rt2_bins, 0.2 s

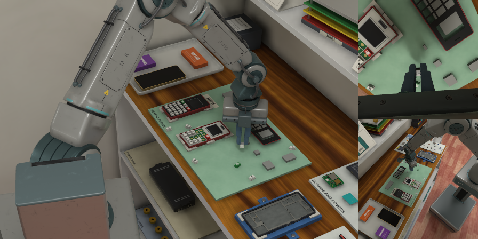R 311 -447 51, 0 0 -100, -29 -96 0, 8. Base. Camera -818 -54 1094, 76 -15 -64, -19 -98 0

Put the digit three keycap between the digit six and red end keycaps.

0 149 159 128 128 128 177 243 128 128 128
